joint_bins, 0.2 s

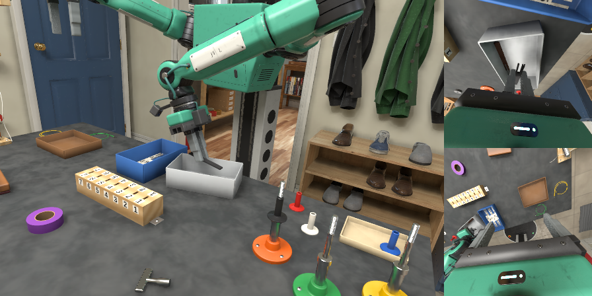R joints 110 19 -94 74 -73 98 -125, 663 -77 351, 0 0 -100, 0 -100 0, 110. L joints 103 39 -124 112 86 -86 170, 505 271 76, -7 40 -91, -99 -15 1, 12. Torso joints 615. Camera 980 743 355, -71 -61 -36, -67 74 7

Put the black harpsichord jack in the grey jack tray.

129 128 128 128 128 129 128 255 118 128 131 125 120 129 129 0 126
